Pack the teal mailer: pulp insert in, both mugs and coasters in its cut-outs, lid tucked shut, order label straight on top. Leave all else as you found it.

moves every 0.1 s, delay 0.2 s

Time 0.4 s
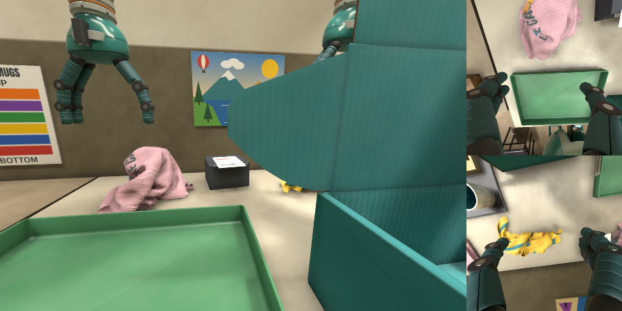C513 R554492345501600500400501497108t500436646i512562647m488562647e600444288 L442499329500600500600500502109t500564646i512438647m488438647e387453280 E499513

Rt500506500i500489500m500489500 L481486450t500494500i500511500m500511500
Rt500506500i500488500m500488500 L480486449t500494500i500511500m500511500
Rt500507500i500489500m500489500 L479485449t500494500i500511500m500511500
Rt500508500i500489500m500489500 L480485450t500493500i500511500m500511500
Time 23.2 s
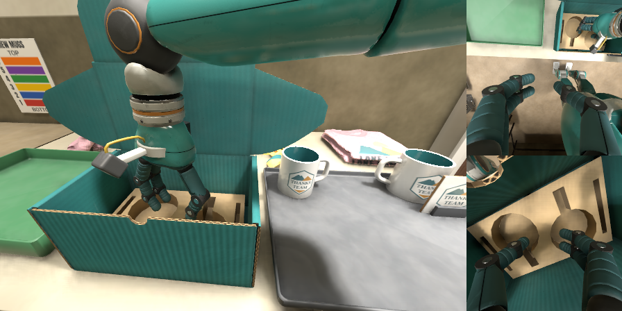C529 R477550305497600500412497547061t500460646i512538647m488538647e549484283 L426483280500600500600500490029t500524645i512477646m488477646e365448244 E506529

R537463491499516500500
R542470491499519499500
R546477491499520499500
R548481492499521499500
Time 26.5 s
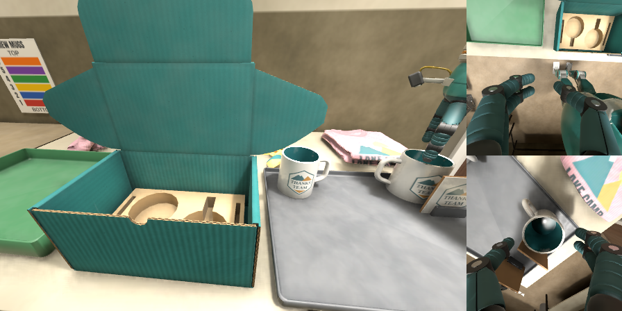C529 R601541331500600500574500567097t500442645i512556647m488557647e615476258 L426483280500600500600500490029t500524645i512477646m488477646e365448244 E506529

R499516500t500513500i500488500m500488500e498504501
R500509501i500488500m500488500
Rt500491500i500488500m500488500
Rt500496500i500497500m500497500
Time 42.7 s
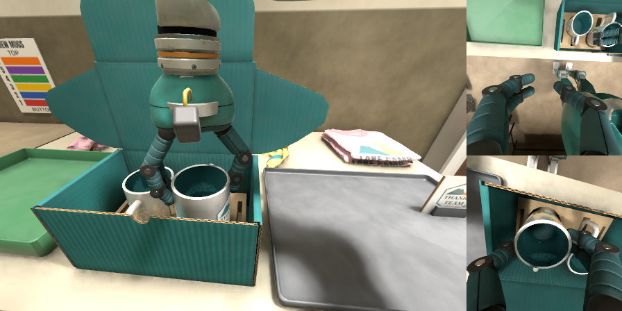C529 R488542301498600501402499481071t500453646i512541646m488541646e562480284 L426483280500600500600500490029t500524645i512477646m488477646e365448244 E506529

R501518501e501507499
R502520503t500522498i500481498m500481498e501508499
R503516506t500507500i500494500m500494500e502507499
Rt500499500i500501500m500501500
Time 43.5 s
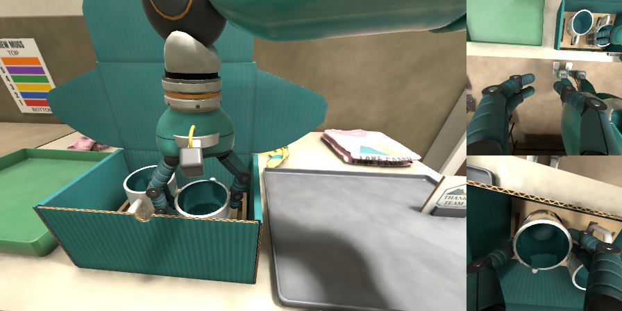C529 R488549301498600501402498481076t500449645i512543647m488543646e562483283 L426483280500600500600500490029t500524645i512477646m488477646e365448244 E506529

Rt500498500m500506500
Rt500501500
hold
hold
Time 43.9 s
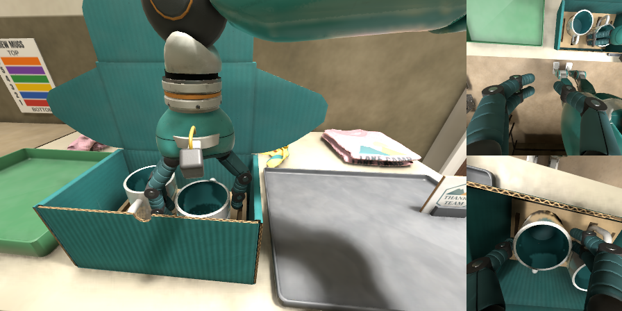C529 R488549301498600501402498481084t500448645i512550647m488550646e561483283 L426483280500600500600500490029t500524645i512477646m488477646e365448244 E506529

hold
R500490500
R501478500t500498500i500503500m500503500
R505469501t500492500i500509500m500509500
R511466501i500509500
R522468503500501500500t500494500
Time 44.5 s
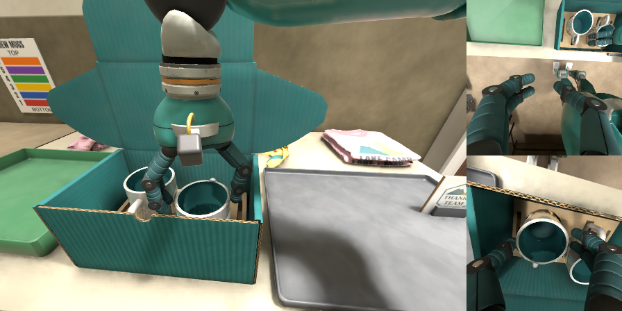C529 R488542301498600502402498481086t500447645i512551647m488551647e563478284 L426483280500600500600500490029t500524645i512477646m488477646e365448244 E506529

R535473505500502500500
R546482506
R551491506499502499500m500501500
R552497507499503499500e543494486
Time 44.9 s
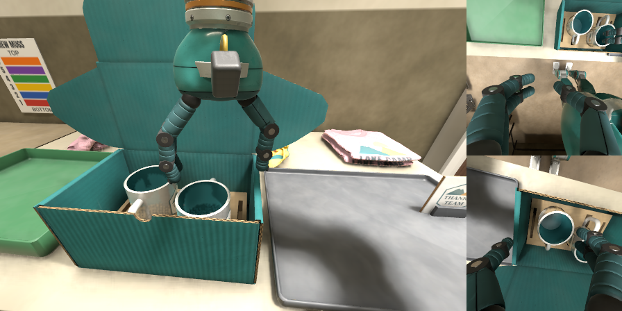C529 R500529303498600502402498483101t500440645i512559647m488558647e576472282 L426483280500600500600500490029t500524645i512477646m488477646e365448244 E506529

R552501507e543495483
R553504507500502499500e541498480
R553505507500503499500e538499479
R553505508500503500500e536498477
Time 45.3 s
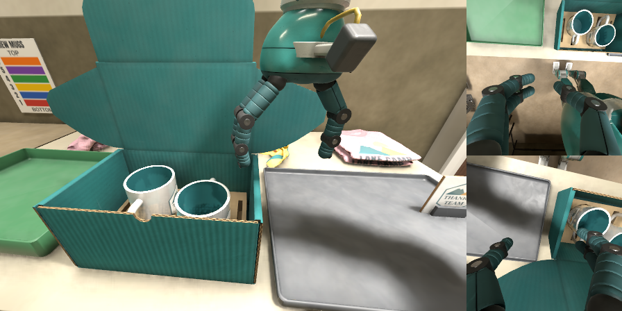C529 R523528306498600501401498486101t500440645i512559647m488559647e595471275 L426483280500600500600500490029t500524645i512477646m488477646e365448244 E506529

R552507507499502500500
R552505507500502499500
R553506507500503499500
R553506507500503499500
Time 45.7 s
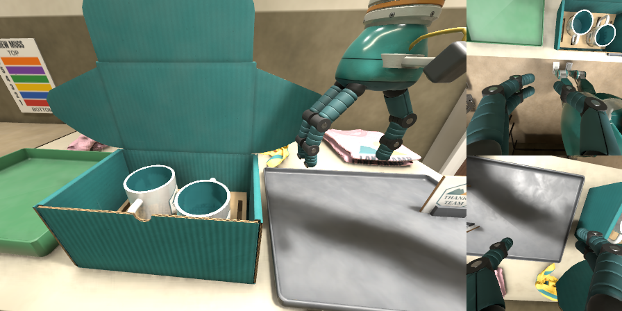C529 R546531309499600501401499490102t500440645i512559647m488559647e610470264 L426483280500600500600500490029t500524645i512477646m488477646e365448244 E506529

R552507506500502500500
R552506506500502500500
R553506506500503499500
R553506506e514494481
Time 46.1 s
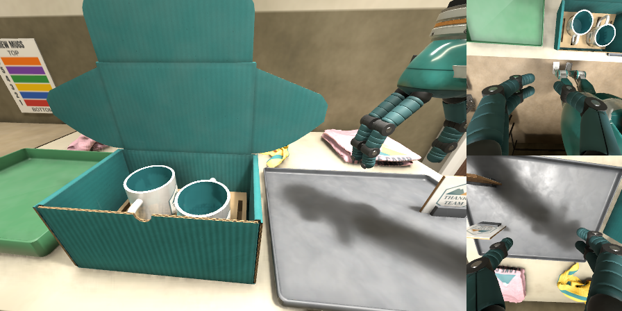C529 R569534311499600501400499493102t500440645i512559647m488559647e620470253 L426483280500600500600500490029t500524645i512477646m488477646e365448244 E506529

R552507505500502499500
R550506505
R545505504500501500500
R534503503
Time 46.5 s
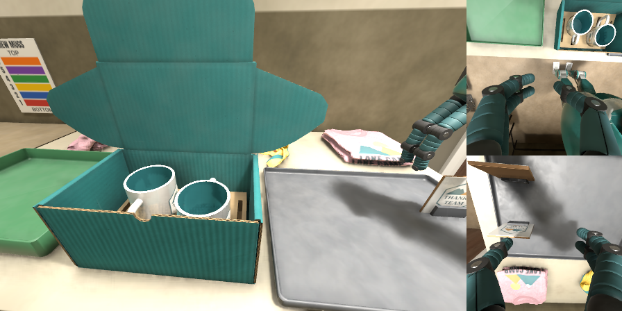C529 R593536313500600500400500497102t500440645i512559647m488559647e625468246 L426483280500600500600500490029t500524645i512477646m488477646e365448244 E506529

R522501502
R510501501
hold
hold
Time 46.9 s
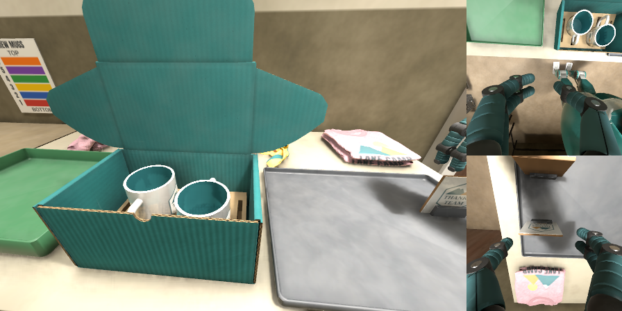C529 R606537314499600500400499497102t500440645i512559647m488559647e627468243 L426483280500600500600500490029t500524645i512477646m488477646e365448244 E506529

hold
R500508498
R501515497500499499500
R501518497
R500517499t500505500i500496500m500496500
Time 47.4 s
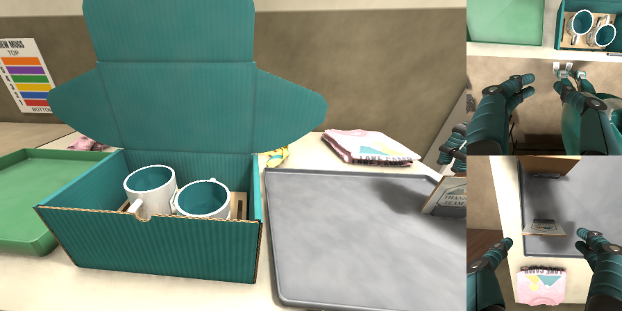C529 R606540314500600500400500497102t500440645i512559647m488559647e627470243 L426483280500600500600500490029t500524645i512477646m488477646e365448244 E506529

R500516500t500509500i500494500m500494500
R500513500t500505501i500497501m500497501
R500508500t500500501i500497500m500497500
Rt500499500i500495500m500495500
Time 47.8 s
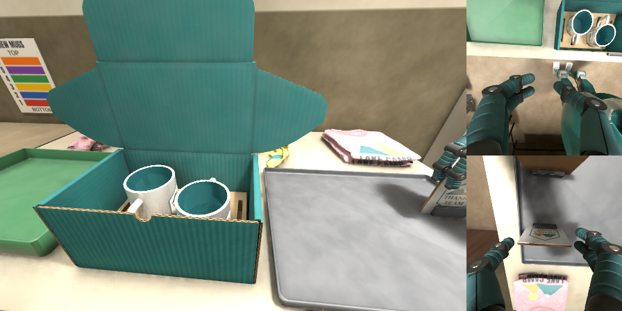C529 R606547313501600500400501496092t500446645i512555647m488555647e627473243 L426483280500600500600500490029t500524645i512477646m488477646e365448244 E506529

Rt500501500i500496500m500496500
Rt500503499i500496500m500495500
Rt500504500i500497500
Rt500500499i500499500m500499500
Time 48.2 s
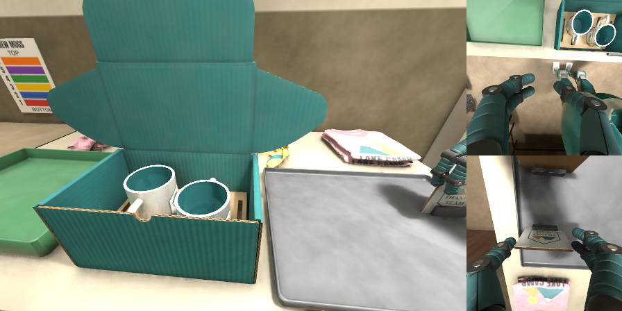C529 R606548313501600500400501496087t500446646i512550647m488551647e627473244 L426483280500600500600500490029t500524645i512477646m488477646e365448244 E506529

Rt500505500i500496500m500495500
Rt500511500i500493500m500491500
Rt500514500i500491500m500489500
Rt500512500
Rt500513500i500493500m500484500
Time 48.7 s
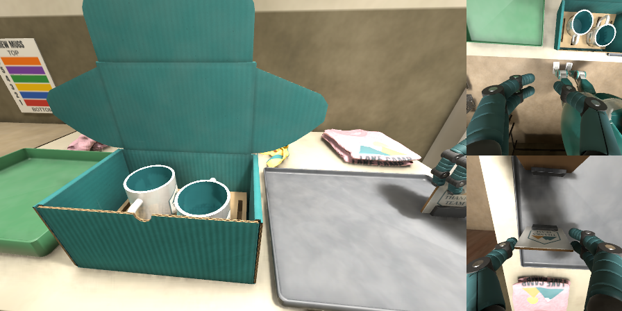C529 R606548313501600500400501496081t500449645i512544647m488551646e627473244 L426483280500600500600500490029t500524645i512477646m488477646e365448244 E506529

Rt500510500i500497500m500487500
R500499500t500505500i500501500m500490500
R500491500t500503500i500504500m500491500
R500482500t500503500i500505500m500492500
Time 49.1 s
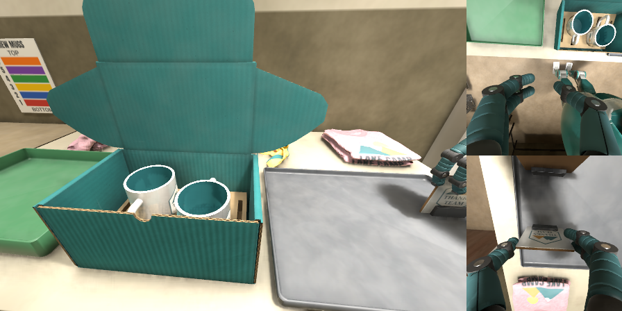C529 R606548313501600500400501496078t500450646i512539647m488552646e627473244 L426483280500600500600500490029t500524645i512477646m488477646e365448244 E506529

R499476500t500502500i500504500m500493500e501486499
R494474498i500503500m500494500
R482472497499497500500t500502500i500503500
R470472495499494500500m500495500
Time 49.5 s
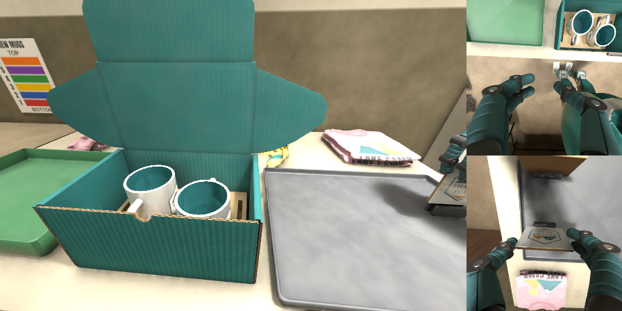C529 R605539313501600500400501496082t500448645i512544647m488551646e627468243 L426483280500600500600500490029t500524645i512477646m488477646e365448244 E506529

R459475493500490500500
R452479492500487500500
R448482492500486500500
R447484492499485500500
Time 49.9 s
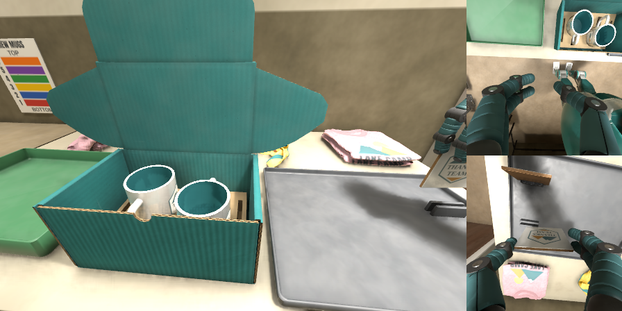C529 R589528311501600500402501482083t500448645i512545647m488551646e625465246 L426483280500600500600500490029t500524645i512477646m488477646e365448244 E506529

R447487492499483500500e484496522
R447488492500482501500
R447488493500482501500t500504501
R447489493500481500500
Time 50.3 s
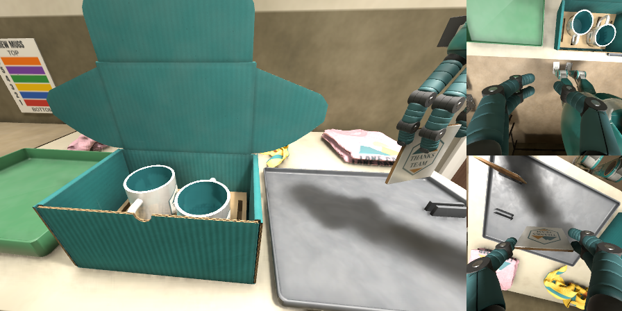C529 R565521307501600500409501458083t500448645i512546647m488551646e618464255 L426483280500600500600500490029t500524645i512477646m488477646e365448244 E506529

R446490493500481500500t500504500m500494500
R446490493500480501500t500505500i500499500m500493500
R445491494500480501500t500506500i500498500m500492501
R446492495500480500500e460495526
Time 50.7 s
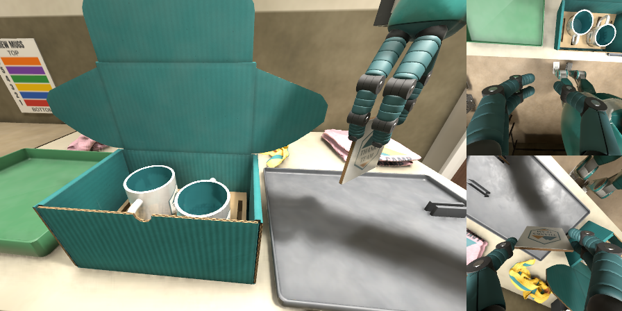C529 R541517304500600500425500434083t500448646i512545647m488551646e606464267 L426483280500600500600500490029t500524645i512477646m488477646e365448244 E506529

R445493495500480500500m500493500
R445494496500480500500t500505500m500493500
R445498497500481500500
R445499499500481501500t500504500
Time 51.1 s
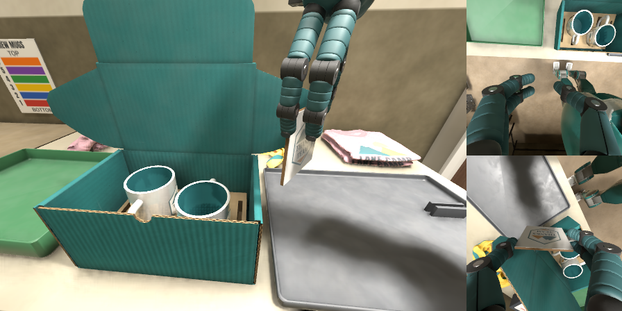C529 R517514302501600500449501414082t500448645i512544647m488551646e587463278 L426483280500600500600500490029t500524645i512477646m488477646e365448244 E506529

R445500500500482501500i500501500m500494500
R445502500500483500500t500503500
R444503502500483500500m500495500
R445503504501484501500t500503500i500501500
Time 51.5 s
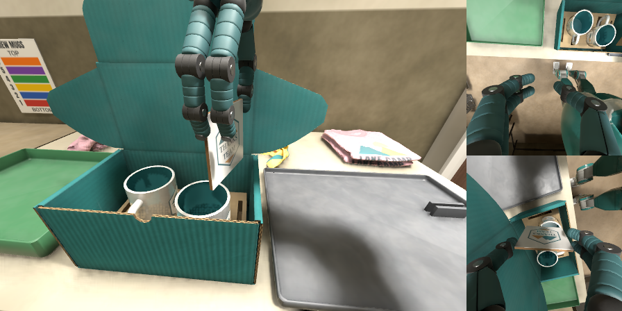C529 R493514302501600500474500403082t500448645i512544647m488551646e564463284 L426483280500600500600500490029t500524645i512477646m488477646e365448244 E506529

R446503506501486501500e446496498
R447502507501487501500e444495493
R448501509500490501500e444496488
R453501509500494501500
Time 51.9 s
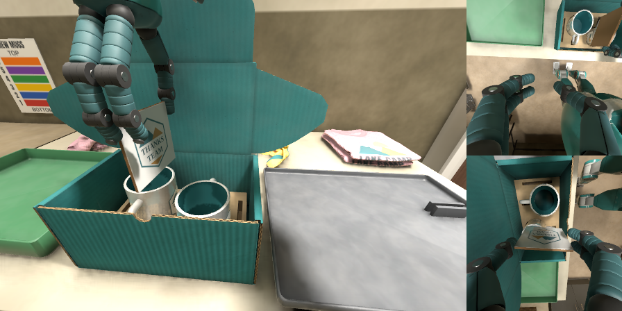C529 R469515305500600500497500400083t500448645i512545647m488551646e540462283 L426483280500600500600500490029t500524645i512477646m488477646e365448244 E506529

R464502508t500504500m500494500
R477500506
R489500503
R497500501501500500500
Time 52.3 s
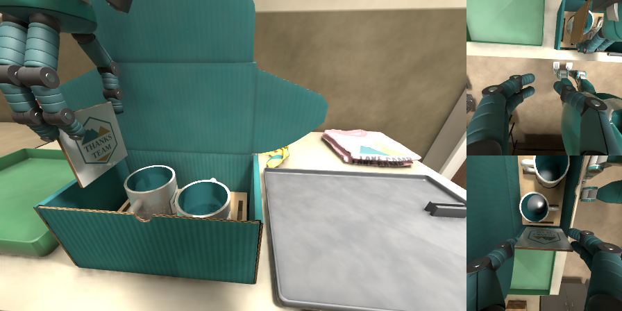C529 R453516308500600499502499400083t500448645i512545647m488551646e520461276 L426483280500600500600500490029t500524645i512477646m488477646e365448244 E506529

hold
hold
R501509505500499501500
R502519508500498502500
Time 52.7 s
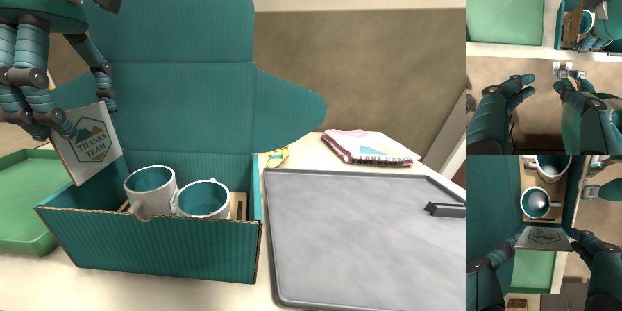C529 R452516308500600500502500400083t500448645i512545647m488551646e519461276 L426483280500600500600500490029t500524645i512477646m488477646e365448244 E506529

R502527506
R501530502
R499531500
R499530500
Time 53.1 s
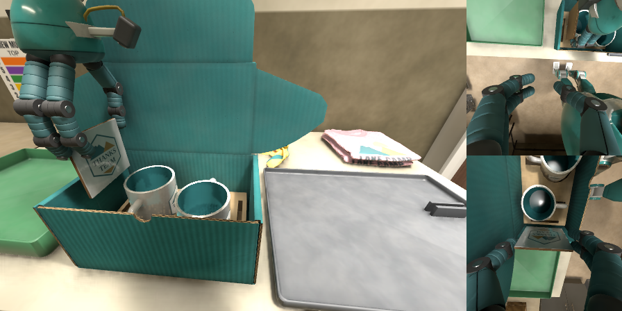C529 R452526310498600500504500400083t500448645i512545647m488551646e520468276 L426483280500600500600500490029t500524645i512477646m488477646e365448244 E506529

R500525501
R500518500
R500509500
hold
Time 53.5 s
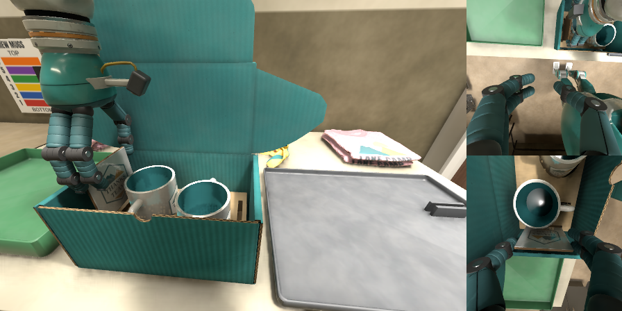C529 R452537310498600500504500400083t500448645i512545647m488551646e519474276 L426483280500600500600500490029t500524645i512477646m488477646e365448244 E506529

hold
R500501500499500501500
R500502499
R500503499
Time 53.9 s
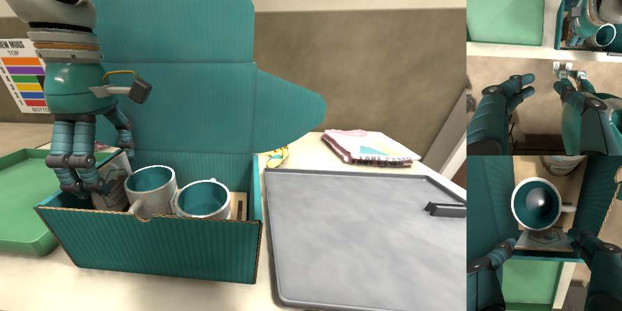C529 R452538310498600500504500400083t500448645i512545647m488551646e519475276 L426483280500600500600500490029t500524645i512477646m488477646e365448244 E506529

R500503500
R500504500
R500505500
R500507500
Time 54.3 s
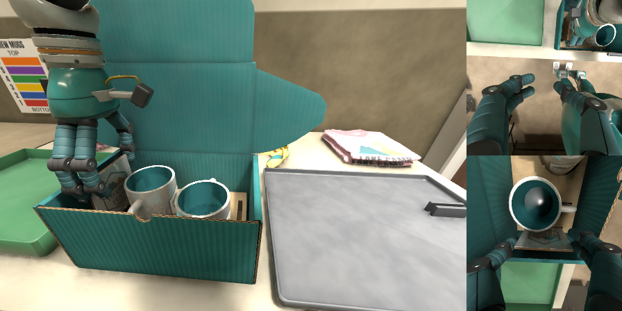C529 R452540310498600499504500400083t500448645i512545647m488551646e520475276 L426483280500600500600500490029t500524645i512477646m488477646e365448244 E506529

R500510500
R500513500
R500514500
R500514500
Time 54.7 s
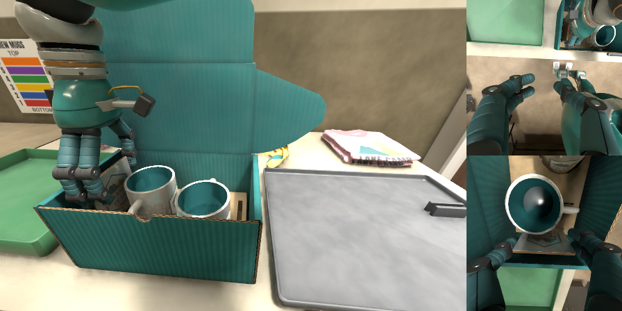C529 R452543310497600500504500400083t500448645i512545647m488551646e519478275 L426483280500600500600500490029t500524645i512477646m488477646e365448244 E506529

R500512500
R500507500
hold
hold
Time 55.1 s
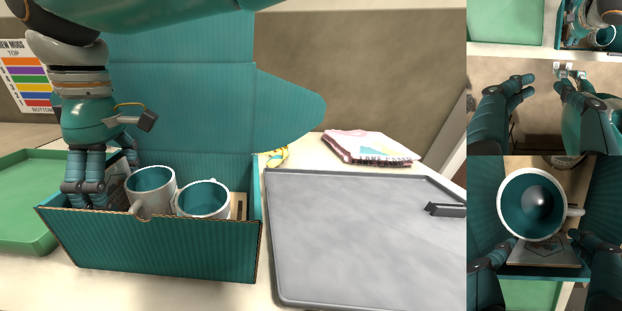C529 R452548310497600500504500400083t500448645i512545647m488551646e519480274 L426483280500600500600500490029t500524645i512477646m488477646e365448244 E506529

R500497500e501495502
R500493500e501493502
R500494500e501495501
hold
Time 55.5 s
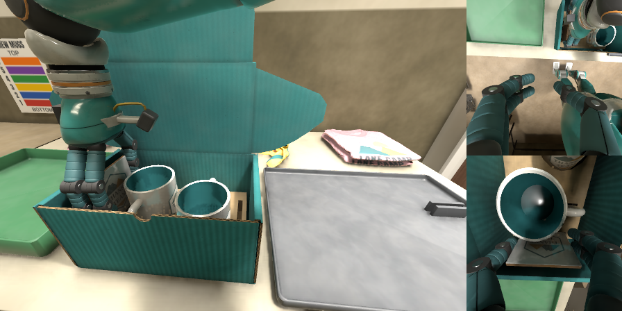C529 R452546310498600499504500400083t500448645i512545647m488551646e519478275 L426483280500600500600500490029t500524645i512477646m488477646e365448244 E506529

hold
hold
R499501499500500501500
R497501497500501501500
R498501498
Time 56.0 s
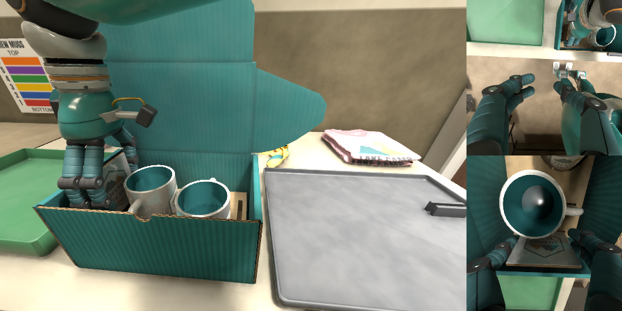C529 R452546310497600500504500400083t500448645i512545647m488551646e519478275 L426483280500600500600500490029t500524645i512477646m488477646e365448244 E506529

hold
R500502500
R500503500
R500504500
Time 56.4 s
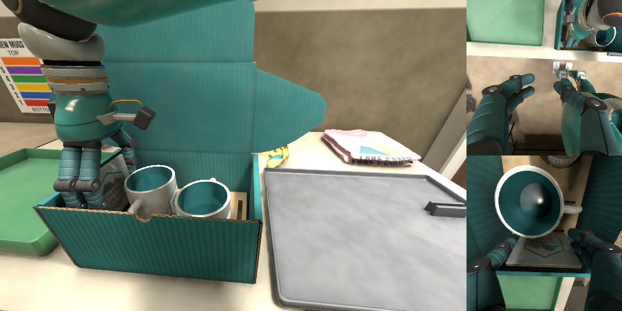C529 R451546309497600500503500400083t500448645i512545647m488551646e519478275 L426483280500600500600500490029t500524645i512477646m488477646e365448244 E506529

R500505500
R500508500
R500510500
R500512500
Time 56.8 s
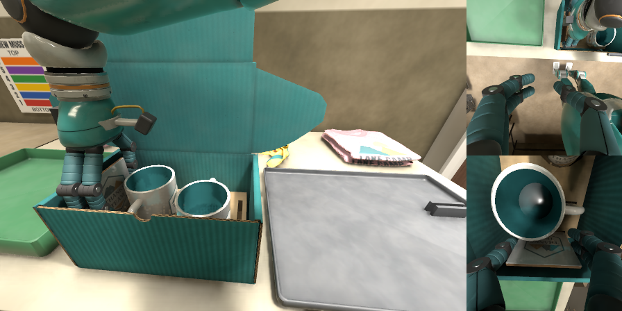C529 R451549309497600500504500400083t500448645i512545647m488551646e519480275 L426483280500600500600500490029t500524645i512477646m488477646e365448244 E506529

R500513500
R500512500
R499509500
R499506500
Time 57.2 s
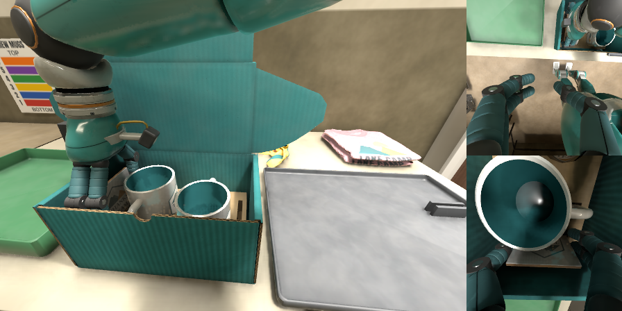C529 R451554309497600500504500400083t500448645i512545647m488551646e518483273 L426483280500600500600500490029t500524645i512477646m488477646e365448244 E506529

R500502500
R500501500500501500500
hold
R500501500
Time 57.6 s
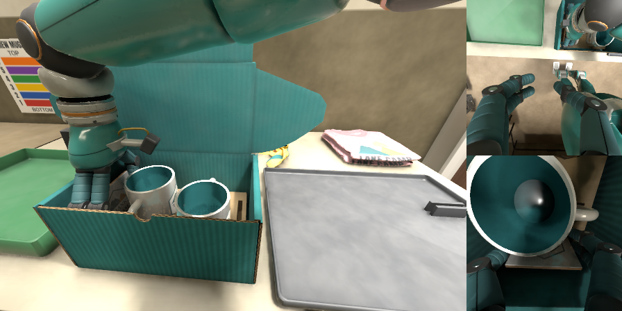C529 R451555309497600500503500400083t500448645i512545647m488551646e517484273 L426483280500600500600500490029t500524645i512477646m488477646e365448244 E506529

Rt500503500m500496500
Rt500501500m500499500
Rt500499500i500501500m500501500
Rt500498500i500503500m500502500
Rt500496500i500504500m500503500
Rt500495500i500505500m500504500
Rt500497500i500508500m500503500
Rt500499500
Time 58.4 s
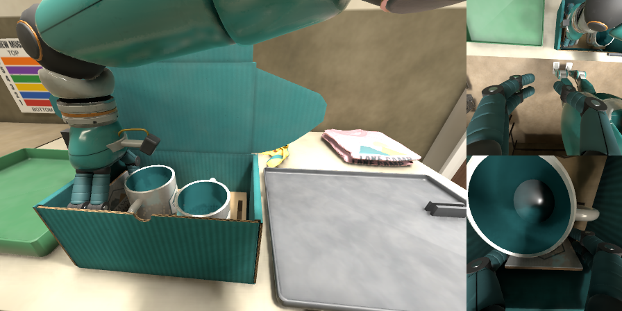C529 R451556309497600500503500400089t500445645i512548647m488553646e517484273 L426483280500600500600500490029t500524645i512477646m488477646e365448244 E506529

Rt500501500
hold
R500498500
R500489500m500500501
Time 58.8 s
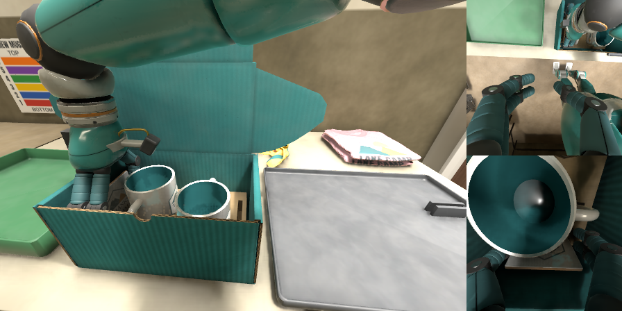C529 R451556309497600500503500400094t500443645i512554647m488555646e517484273 L426483280500600500600500490029t500524645i512477646m488477646e365448244 E506529

R500478500
R500471500
R501467500m500499500
R500466500
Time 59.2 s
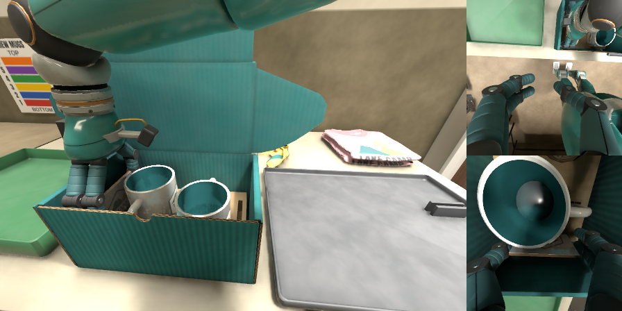C529 R451549309497600500503500400094t500444645i512555647m488556647e519479275 L426483280500600500600500490029t500524645i512477646m488477646e365448244 E506529

R502466499t500496501i500504500m500504500e507479506
R511469497500503500500e519481510
R523474494500506500500e532486514
R537481492500509500500t500499500e545491516
